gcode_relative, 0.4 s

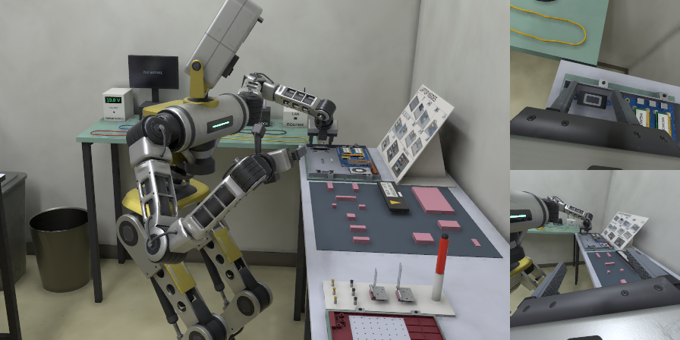R 367 -81 1009, -22 97 -8, 90 23 36, 110. L 97 650 835, -35 55 -76, 85 53 0, 63. Base. Camera 1055 -1197 1415, -54 78 -32, 82 57 2

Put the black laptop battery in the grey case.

T2 G91 G1 X25.2 Y-21.8 Z15.7 A0.5 B0.1 C-11.0 S63.0
